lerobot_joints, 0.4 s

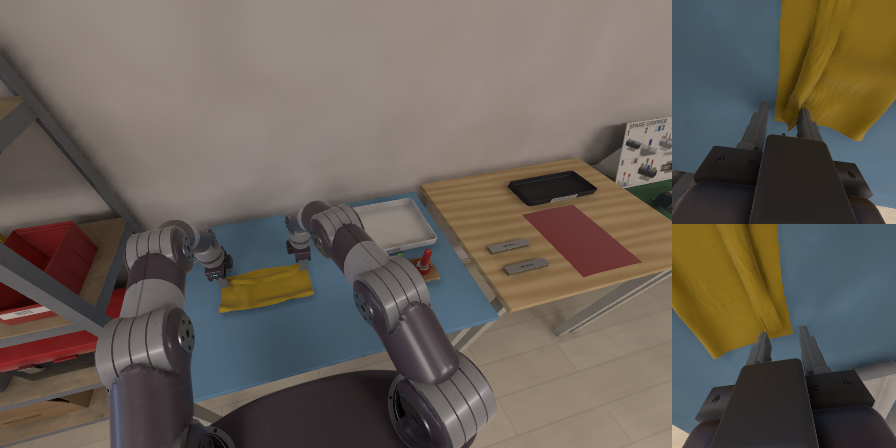R joints -16 63 20 52 -1 39 -71, 581 -37 38, 9 2 -100, 99 -4 9, 42. L joints 4 66 12 63 0 34 -97, 584 229 23, 9 0 -100, -100 4 -9, 42. Torso joints 772. Base. Camera 21 -18 827, 65 -16 -74, -24 -97 0
{"right_j1.pos": -16.4, "right_j2.pos": 63.5, "right_j3.pos": 19.9, "right_j4.pos": 52.1, "right_j5.pos": -0.8, "right_j6.pos": 38.9, "right_j7.pos": -70.8, "right_grip.pos": 44, "left_j1.pos": 4.4, "left_j2.pos": 66.5, "left_j3.pos": 11.9, "left_j4.pos": 63.0, "left_j5.pos": 0.2, "left_j6.pos": 33.6, "left_j7.pos": -96.6, "left_grip.pos": 45, "t1.pos": 772.0, "forward.pos": 0.0, "left.pos": 0.0, "turn_left.pos": 0.0}

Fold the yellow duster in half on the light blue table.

{"right_j1.pos": -18.0, "right_j2.pos": 53.9, "right_j3.pos": 23.1, "right_j4.pos": 60.4, "right_j5.pos": -1.6, "right_j6.pos": 38.4, "right_j7.pos": -68.0, "right_grip.pos": 44, "left_j1.pos": 4.4, "left_j2.pos": 57.1, "left_j3.pos": 14.5, "left_j4.pos": 71.8, "left_j5.pos": 0.2, "left_j6.pos": 33.1, "left_j7.pos": -96.7, "left_grip.pos": 45, "t1.pos": 772.1, "forward.pos": 0.1, "left.pos": 0.1, "turn_left.pos": 0.0}
